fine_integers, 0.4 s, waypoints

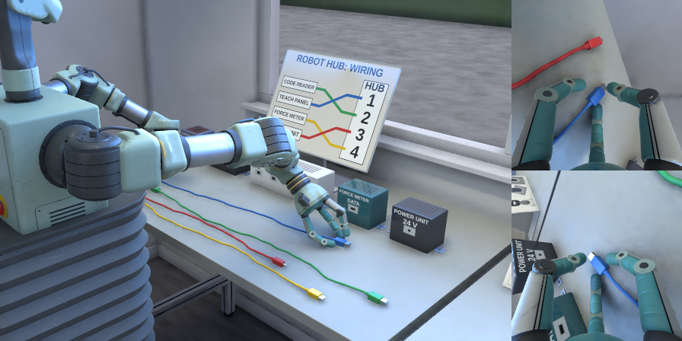R 631 -294 20, 10 -74 -66, -9 66 -75, 34, tips 0 -26 146, 21 11 146, -22 11 146. L 525 476 21, -11 74 -67, -9 66 75, 38, tips 0 26 147, 27 -11 147, -22 -12 146. Base. Camera -386 -1049 692, 65 67 -37, 72 -70 0
63148,-29412,1993,-1854,28114,-12640,3363,0,-2627,14647,2141,1082,14585,-2159,1087,14577,52483,47583,2135,1969,-28082,-12575,3799,0,2599,14676,2726,-1135,14744,-2246,-1203,14642,0,0,0

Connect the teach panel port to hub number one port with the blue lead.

63118,-29355,1732,-1891,28142,-12642,2789,0,-2132,14648,1879,1101,14683,-1982,1104,14677,51917,47818,1746,1958,-28076,-12559,2749,0,2101,14676,1918,-1129,14724,-1838,-1021,14642,2,14,6
